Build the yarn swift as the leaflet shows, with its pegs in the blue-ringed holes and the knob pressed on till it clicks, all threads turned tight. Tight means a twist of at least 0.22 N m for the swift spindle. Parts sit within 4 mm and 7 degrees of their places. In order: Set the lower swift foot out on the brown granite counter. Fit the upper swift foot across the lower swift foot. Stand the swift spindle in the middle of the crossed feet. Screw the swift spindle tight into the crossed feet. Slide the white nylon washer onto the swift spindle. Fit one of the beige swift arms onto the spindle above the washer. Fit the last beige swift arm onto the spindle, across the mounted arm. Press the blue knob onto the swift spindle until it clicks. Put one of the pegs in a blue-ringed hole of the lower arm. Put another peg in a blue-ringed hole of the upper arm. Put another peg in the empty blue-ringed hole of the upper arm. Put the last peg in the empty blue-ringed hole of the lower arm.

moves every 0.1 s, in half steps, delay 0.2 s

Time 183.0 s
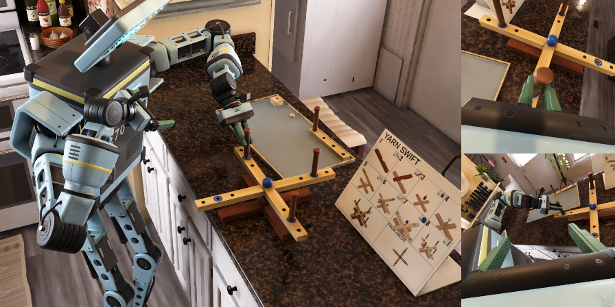C536 R453702586552540575565538434110e400739501 L518765637539568438415500447017e490717746

hold
hold
L498500498
L497502496
hold
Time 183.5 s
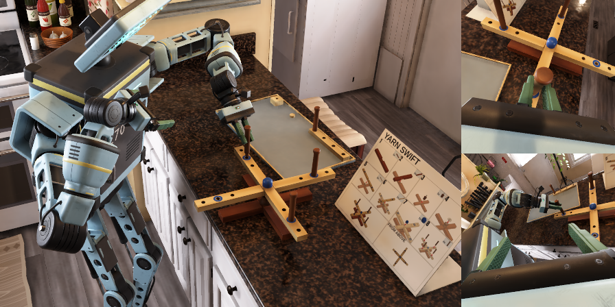C536 R453702586552540575565538434110e400739501 L518763637539568438415500447017e490716746

hold
hold
L500502500
L500504500
L500506500
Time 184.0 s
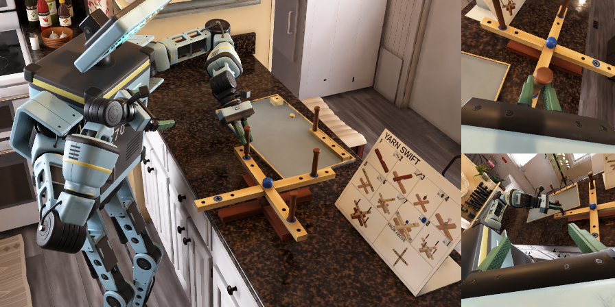C536 R453702586552540575565538434110e400739501 L518764636539568438415500447017e490716746

L500508500
L500508500
L500508500
L500510500
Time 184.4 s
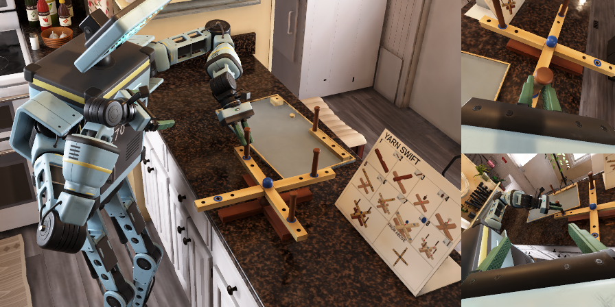C536 R453702586552540575565538434110e400739501 L518765636539568438415500447017e491717746

L500510500
L500510500
L500510500
L500510498
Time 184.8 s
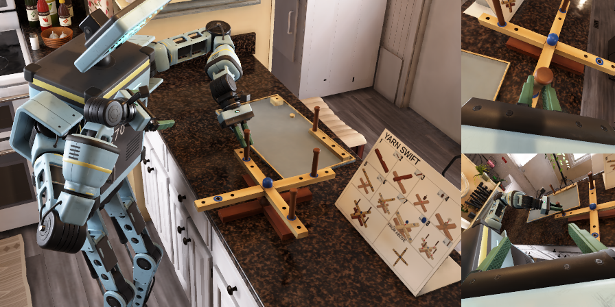C536 R453702586552540575565538434110e400739501 L518767636539568438415500447017e491718746

L500506498
L500504500
hold
hold
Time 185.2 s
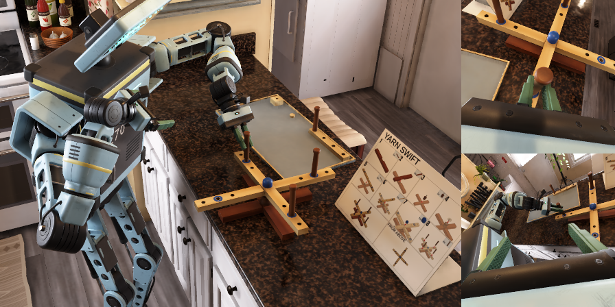C536 R453702586552540575565538434110e400739501 L518769636539568438415500447017e491719746

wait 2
L500500500500500502500
hold
L500500500
hold
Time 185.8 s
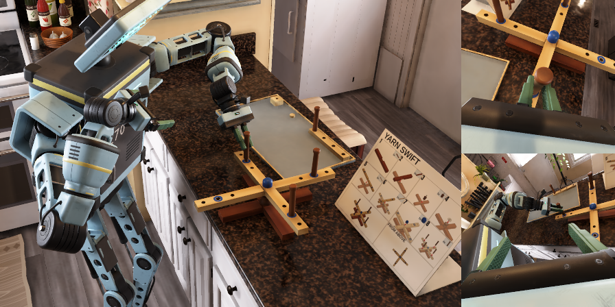C536 R453702586552540575565538434110e400739501 L518769636539569438415500447017e491719746

hold
L500500502500500498500
hold
L500500502
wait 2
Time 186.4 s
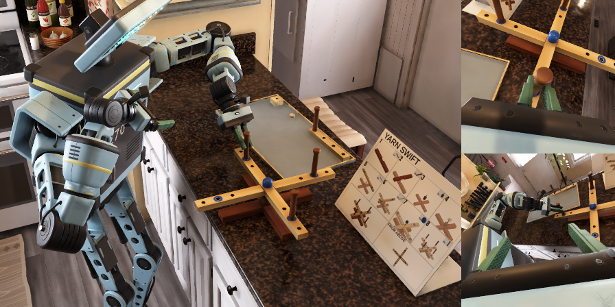C536 R453702586552540575565538434110e400739501 L518769637539568438415500447017e491719746

hold
hold
hold
hold
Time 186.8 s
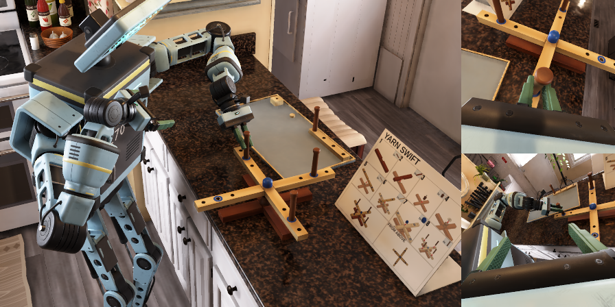C536 R453702586552540575565538434110e400739501 L518769637539568438415500447017e491719746

L498500500500500500516
hold
hold
hold
hold
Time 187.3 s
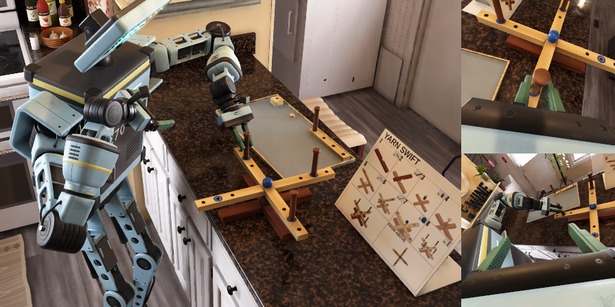C536 R453702586552540575565538434110e400739501 L518769637539568438415500447032e490719746

L495492509
L489480520500500500503
L484468535500498500500
L482460548500496500500
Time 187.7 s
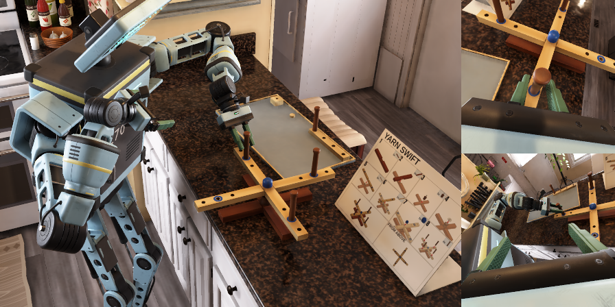C536 R453702586552540575565538434110e400739501 L517768638539568438415500447033e490719747

L509472561500486500500
L548494573500472500500
L575510578500464500500
L581516577500462500500e475502519
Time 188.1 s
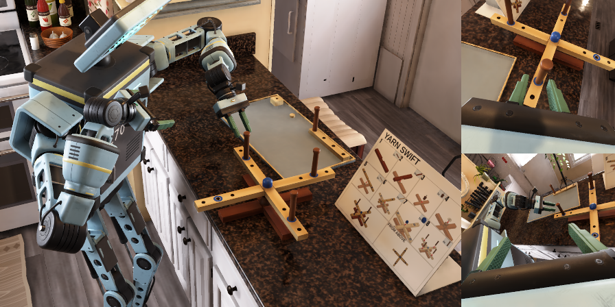C536 R453702586552540575565538434110e400739501 L516761648542568440418500443036e481718756

L583518579500462502500
L583516577502462500500
L581518577502460500500
L580518575500462500500
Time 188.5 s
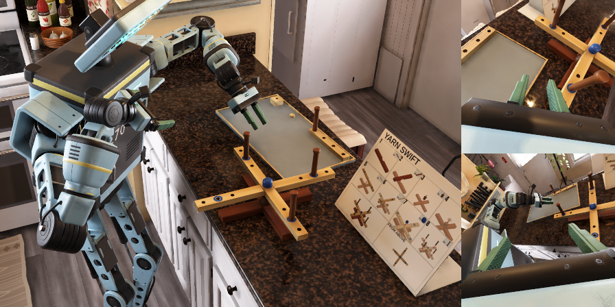C536 R453702586552540575565538434110e400739501 L532764664556568453437500423036e475719761

L581518577500462500500
L579520577502462500500
L579518577502462500500
L578518575500462500500e520496484
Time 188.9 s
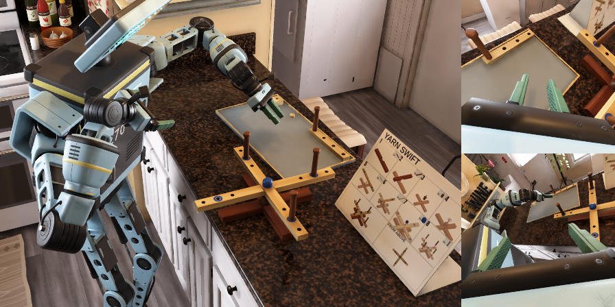C536 R453702586552540575565538434110e400739501 L550768681567569472461499408036e474720762

L572516573500464500500
L564512564502468500500
L552512552502472500500
L540508540500478500500
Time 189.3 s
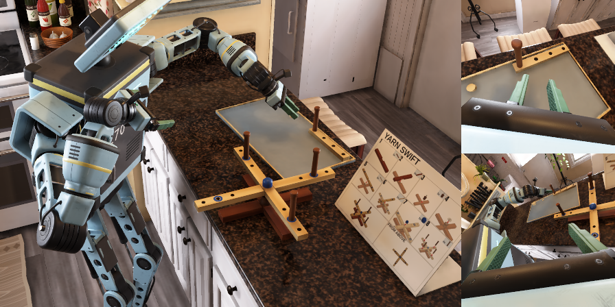C536 R453702586552540575565538434110e400738501 L567772697572569491488499401036e478720759

L523504524500488500500
L508502509
hold
hold
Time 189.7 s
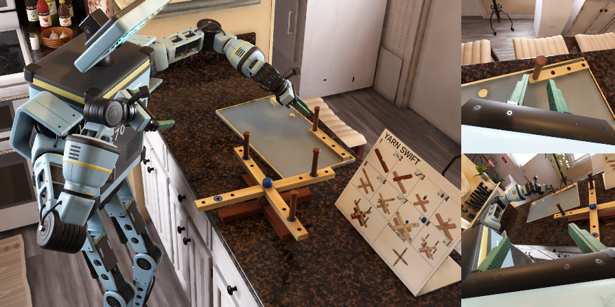C536 R453702586552540575565538434110e400739501 L575774706572569503504500400036e481721756

L510516500
L523532502
L533536502
L537532502
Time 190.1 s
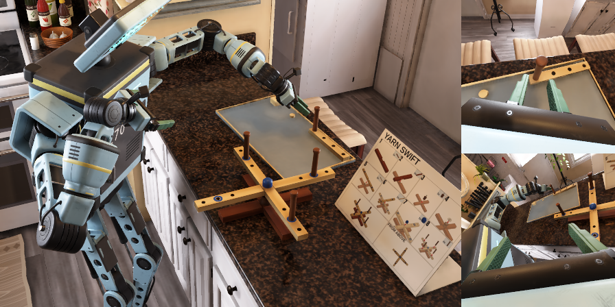C536 R453702586552540575565538434110e400739501 L576775706572569503504500400036e482721756

L535528500e524500475
L529522501
L524514500
L516510501
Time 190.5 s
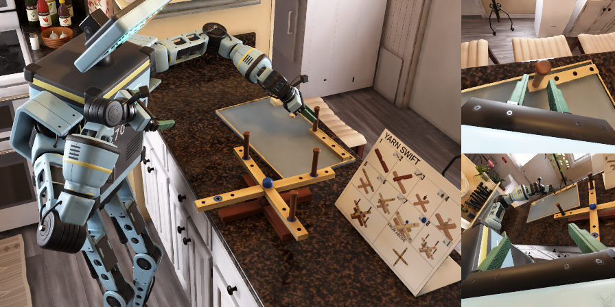C536 R453702586552540575565538434110e400739501 L584782707572569503504500400036e487722751

hold
L502502502
hold
hold
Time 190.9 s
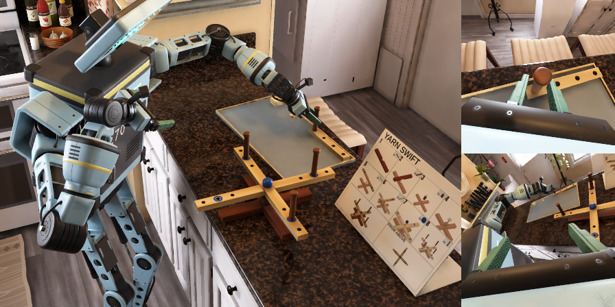C536 R453702586552540575565538434110e400739501 L588785707572569503504500400036e489723748

L500500502
L499500504500500500464
hold
hold
hold
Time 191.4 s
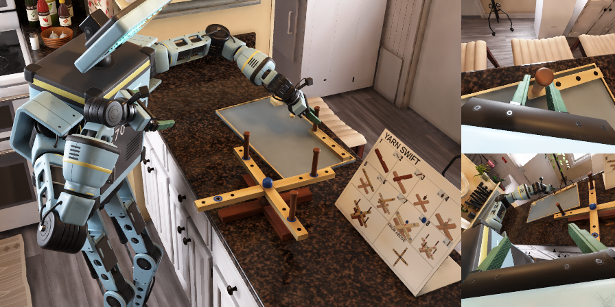C536 R453702586552540575565538434110e400739501 L587785708572569503504500400023e489723748

L500498502
L500484502
L500464500
L497442496
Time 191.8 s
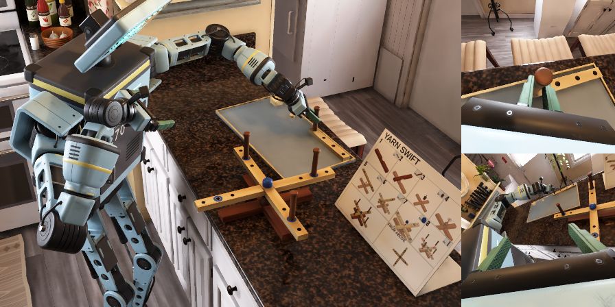C536 R453702586552540575565538434110e400739501 L587784707572569503504500400017e489723748

L491432485500504500500
L475440454500516500500
L458452424500526500500
L449460409500530500500e495484505
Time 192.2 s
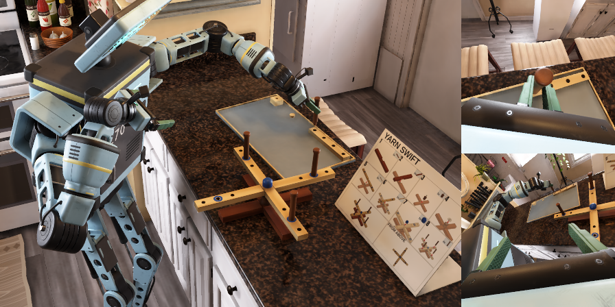C536 R453702586552540575565538434110e400739501 L586772705572569501501500400017e487720750

L446464404500532500500e498482500
L444466404500532500500
L445468406500532502500
L445470406500532502500
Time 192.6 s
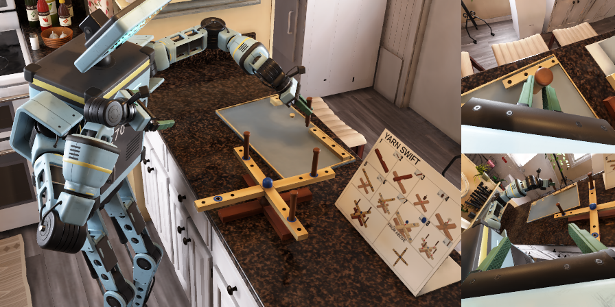C536 R453702586552540575565538434110e400739501 L575763685571569485479500402017e486717751

L444466404498532500500
L444468404498532500500e515480481
L442470403500534500500
L442476403500534500500
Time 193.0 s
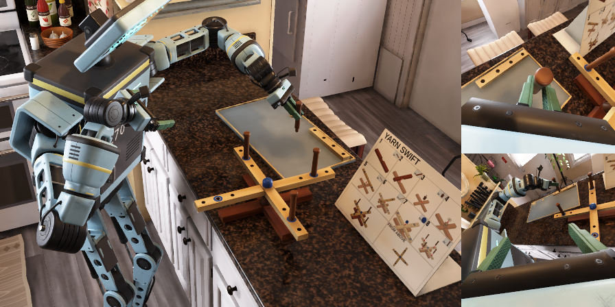C536 R453702586552540575565538434110e400739501 L563756665565569469456500410017e488715749

L442484403500534502500
L440496401500534502500e526484461
L438504401498534500500
L438510403498534500500
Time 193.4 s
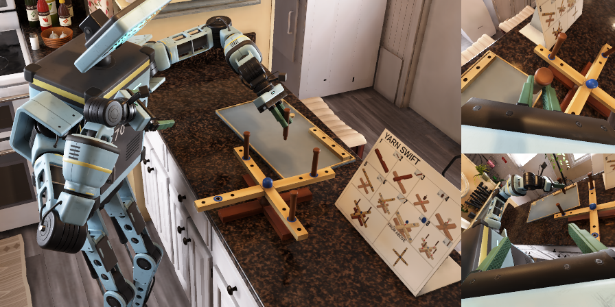C536 R453702586552540575565538434110e400739501 L551752647557569456438501422017e493712742

L438516403500534500500
L438516403500534500500e528496440
L438516403500534500500e527494436
L436516404500534500500e527498432
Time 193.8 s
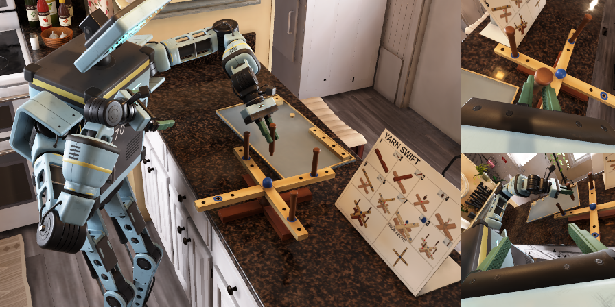C536 R453702586552540575565538434110e400739501 L536754623542569441418501442017e499710732

L437518410500532502500e524504431
L444512416498530500500e519502434
L452510427498526500500
L461510442500522500500
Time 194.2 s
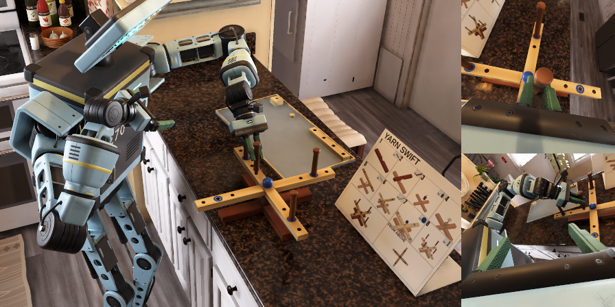C536 R453702586552540575565538434110e400739501 L523758602526570433407501464017e505710717

L470506457500516500500
L484504478500508500500
hold
hold
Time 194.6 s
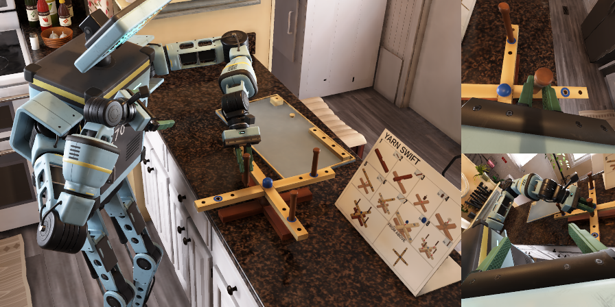C536 R453702586552540575565538434110e400739501 L515760591516570430402501478017e507711706

hold
L482500491
L462502482
L447502475
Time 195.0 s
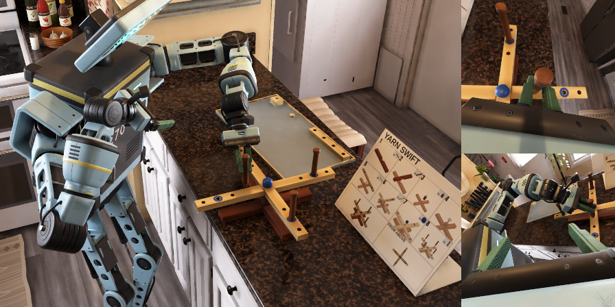C536 R453702586552540575565538434110e400739501 L515760591516569430402501478017e507711705

L440502472498500502500e502498467
L441502474
L447502477
L456506479
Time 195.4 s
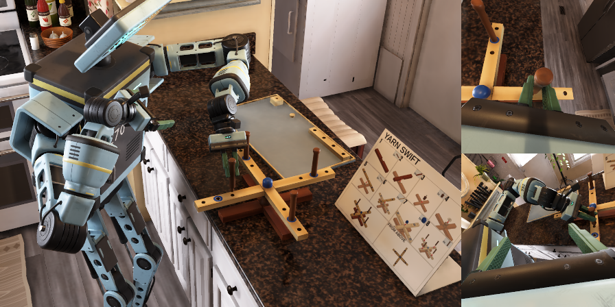C536 R453702586552540575565538434110e400739501 L504760585515569430402500478017e508711700

L467510484
L480512491
L491514495
L498510500
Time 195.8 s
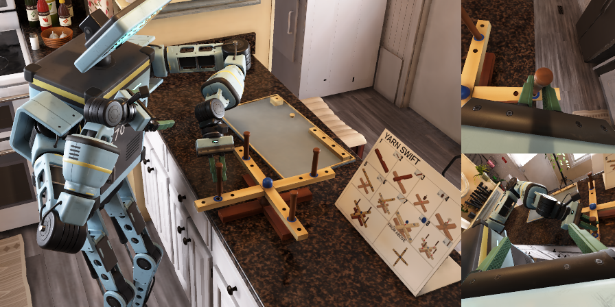C536 R453702586552540575565538434110e400739501 L495762581515569430402500479017e508713693

hold
L500500500
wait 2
L501500504
L501502506
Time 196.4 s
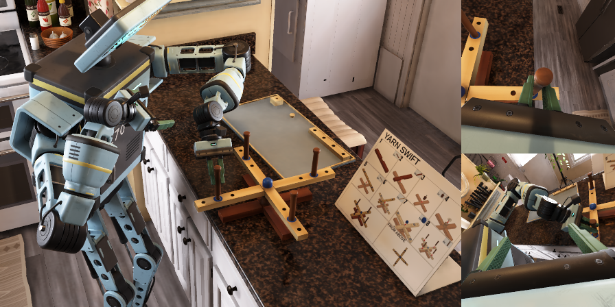C536 R453702586552540575565538434110e400739501 L494764581515569430402500479017e508714692

L501504504
L500506500
L498508500
L498510500
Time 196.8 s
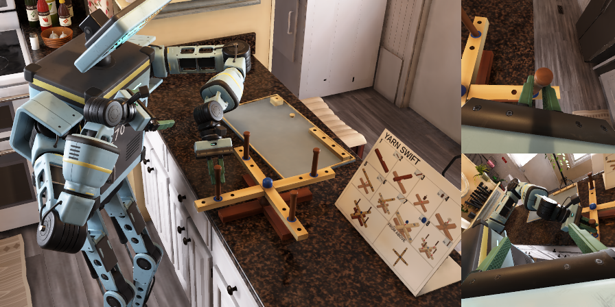C536 R453702586552540575565538434110e400739501 L494764582515569430402500478017e508715693

L500510500
L500510500e500500498
L500510500
L500510500
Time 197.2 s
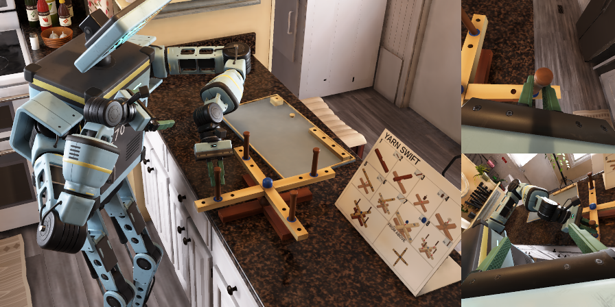C536 R453702586552540575565538434110e400739501 L494766582515569430402500478017e508716693

L500512500
L500512500
hold
hold
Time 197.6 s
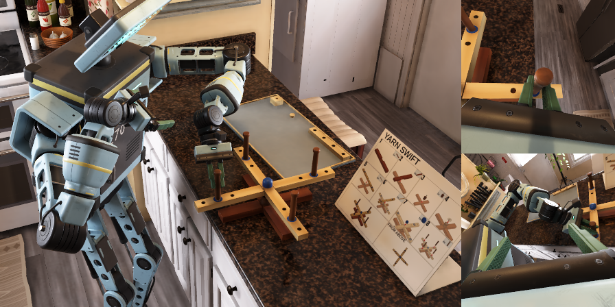C536 R453702586552540575565538434110e400739501 L494768582515569430402500479017e508717693

hold
hold
hold
hold
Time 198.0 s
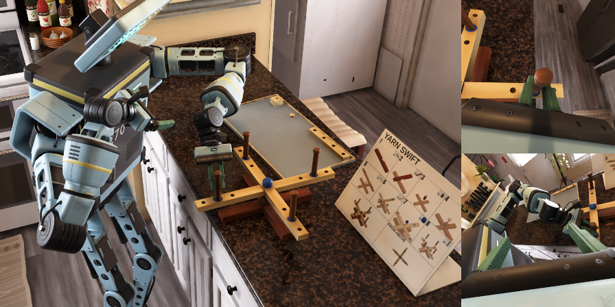C536 R453702586552540575565538434110e400739501 L494769582515569430402500478017e508718692

hold
hold
hold
hold
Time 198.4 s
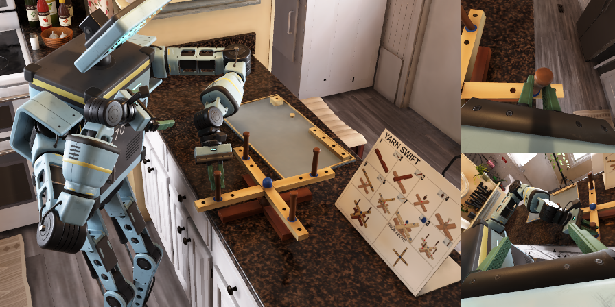C536 R453702586552540575565538434110e400739501 L494769582515569430402500479017e508718692

hold
hold
hold
hold
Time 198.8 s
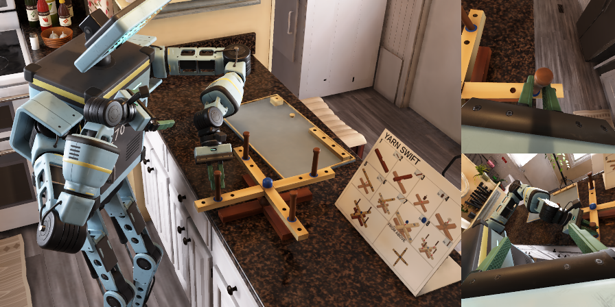C536 R453702586552540575565538434110e400739501 L494769582515569430402500479017e508718692

hold
hold
hold
L500500500500500500516
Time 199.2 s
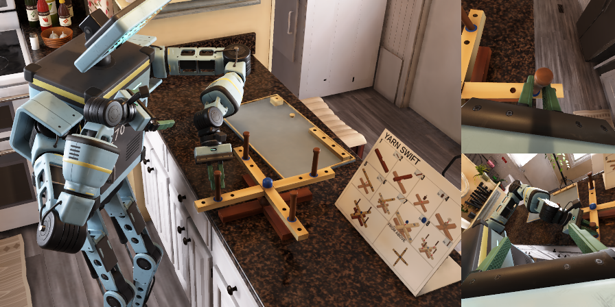C536 R453702586552540575565538434110e400739501 L494769582515569430402500479017e508718692

hold
hold
hold
hold
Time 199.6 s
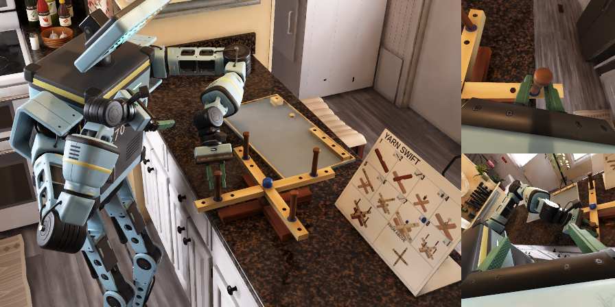C536 R453702586552540575565538434110e400739501 L494769582515569430402500479032e508718692

L497494507
L495484519
L493472532
L491464542500500498537
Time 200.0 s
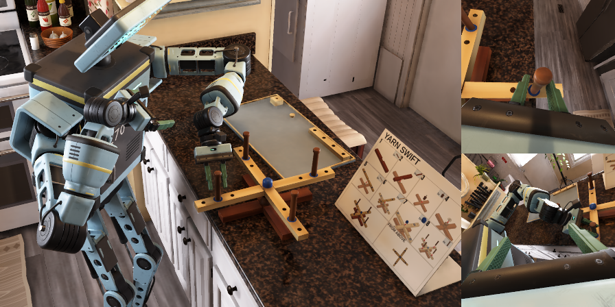C536 R453702586552540575565538434110e400739501 L494769582515569430402500478033e508717693

L484454550e494464548
L477442555e491456552
L469436556e487456555
L465434557e483456554
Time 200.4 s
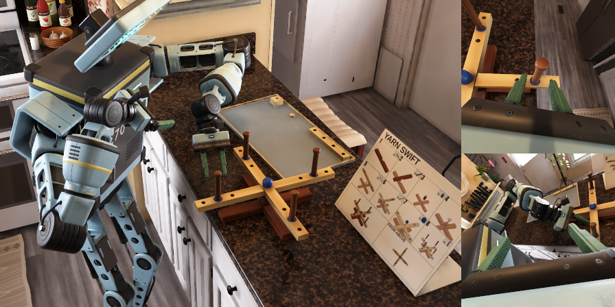C536 R453702586552540575565538434110e400739501 L492761591516569429402500478049e508712701

L463432557e481454552
L463434555500500502500e479458551
L466440549e478464547
L471446542
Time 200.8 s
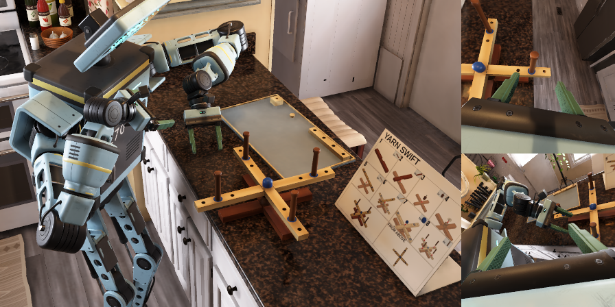C536 R453702586552540575565538434110e400739501 L484747603516569429402501478070e504703713

L476458535
L483470527
L491482516
L495492505
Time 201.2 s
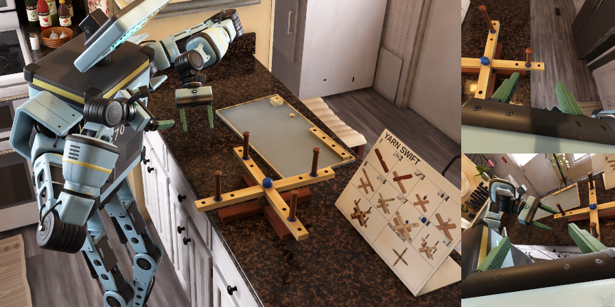C536 R453702586552540575565538434110e400739501 L478735613515569429402500478070e500696722

hold
hold
hold
hold
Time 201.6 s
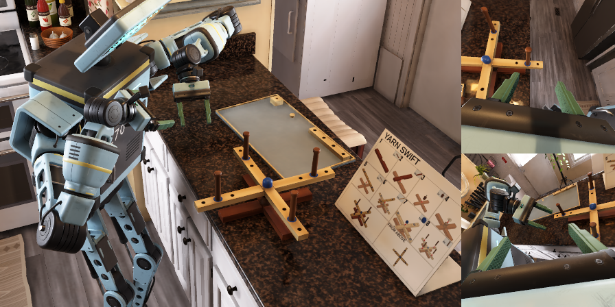C536 R453702586552540575565538434110e400739501 L476733615515569429402500479070e498695724

hold
hold
hold
hold
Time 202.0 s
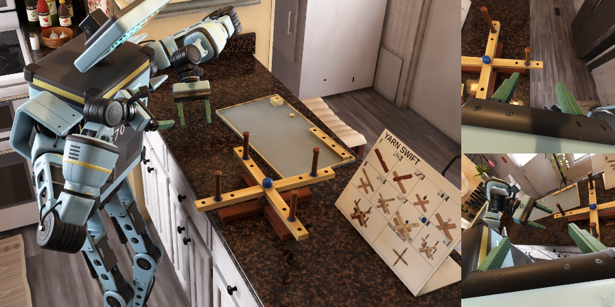C536 R453702586552540575565538434110e400739501 L476733615515569429402500479070e498695724

hold
hold
hold
hold
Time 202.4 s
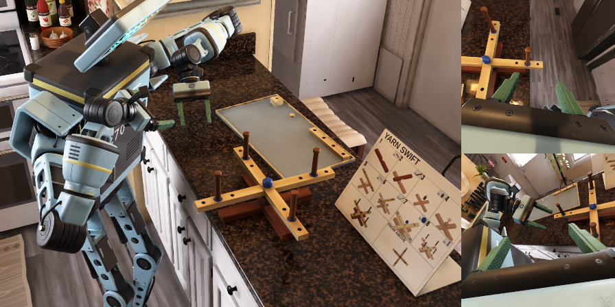C536 R453702586552540575565538434110e400739501 L476733615515569429402500479070e498695724

done
